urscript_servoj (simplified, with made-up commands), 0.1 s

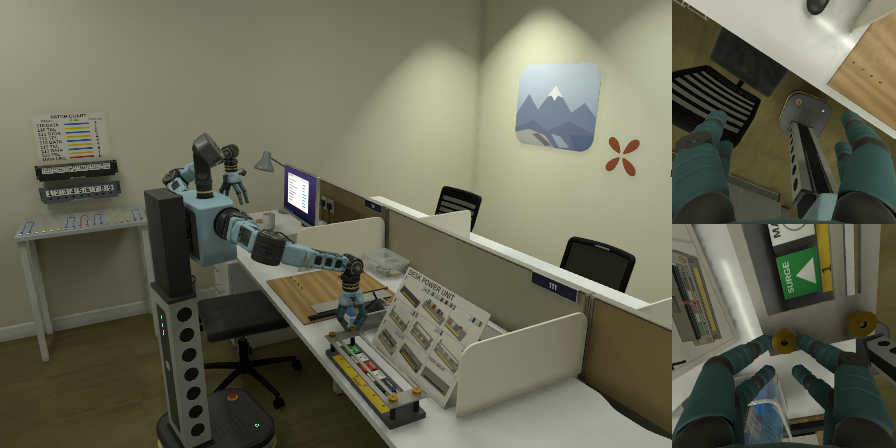R joints 74 102 -95 100 89 -69 -158, 322 -551 840, 0 -1 -100, -91 41 0, 23, tips 19 -18 131, 19 21 132, -19 16 131, -19 -18 131. L joints 151 83 -114 127 -62 115 -22, 310 321 1126, 0 1 -100, 34 -94 -1, 112, tips 19 66 131, 19 -66 131, -19 -66 131, -19 66 131. Torso joints 677. Base. Camera -634 -1800 1672, 56 78 -28, 81 -59 -2
right: servoj([1.2831, 1.7883, -1.6560, 1.7522, 1.5587, -1.1988, -2.7535])
right: rq_move(203)
right: set_thumb([0.019, -0.018, 0.131])
right: set_index([0.019, 0.021, 0.132])
right: set_middle([-0.019, 0.016, 0.131])
right: set_ring([-0.019, -0.018, 0.131])
left: servoj([2.6353, 1.4573, -1.9976, 2.2111, -1.0828, 2.0004, -0.3871])
left: rq_move(0)
left: set_thumb([0.019, 0.066, 0.131])
left: set_index([0.019, -0.066, 0.131])
left: set_middle([-0.019, -0.066, 0.131])
left: set_ring([-0.019, 0.066, 0.131])
set_torso([0.677])
set_base([0.000, 0.000, 0.0000])

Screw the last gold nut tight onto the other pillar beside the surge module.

right: servoj([1.2724, 1.7609, -1.6428, 1.7091, 1.5711, -1.2045, -2.3262])
right: rq_move(221)
right: set_thumb([0.019, -0.013, 0.129])
right: set_index([0.019, 0.013, 0.129])
right: set_middle([-0.019, 0.011, 0.129])
right: set_ring([-0.019, -0.013, 0.129])
set_base([0.000, 0.000, -0.0002])
